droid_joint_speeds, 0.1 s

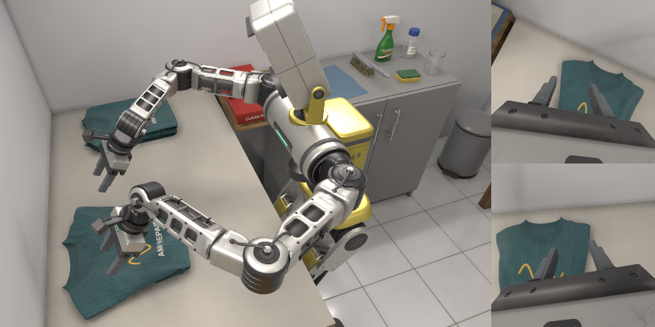R joints 97 33 -92 88 -114 73 51, 609 -142 962, 58 -1 -81, 12 -99 9, 58. L joints 94 32 -88 88 64 -75 -113, 610 138 963, 58 -1 -82, 12 -99 9, 60. Torso joints 333. Base. Camera 477 739 1748, -24 -69 -68, -94 34 -1

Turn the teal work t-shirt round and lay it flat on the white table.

[-0.08, -0.23, 0.08, -0.57, 0.09, -0.08, 0.06, 0.45, 0.01, -0.29, -0.03, -0.63, 0.10, 0.11, -0.74, 0.46, 0.000, 0.000, 0.000, 0.00]
